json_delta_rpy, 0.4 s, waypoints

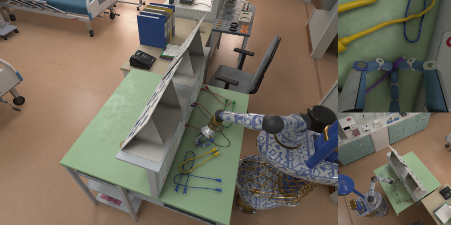R 591 185 7, 36 42 -83, 93 -24 28, 14, tips 0 -14 132, 15 9 132, -12 7 132. Base. Camera 532 962 1185, 21 -62 -75, -95 -32 0

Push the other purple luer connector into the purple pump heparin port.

{"arm": {"position": {"x": -0.6, "y": 0.3, "z": -3.7}, "rotation": {"roll": -0.2, "pitch": 0.1, "yaw": 0.1}, "grip": 0.05, "thumb": {"thumb_x": 0.0, "thumb_y": 3.8, "thumb_z": -1.2}, "index": {"index_x": -2.4, "index_y": -2.8, "index_z": -1.7}, "middle": {"middle_x": 5.5, "middle_y": -2.5, "middle_z": -1.8}}, "base": {"forward": 0.1, "left": 0.0, "turn_left": 0.0}}
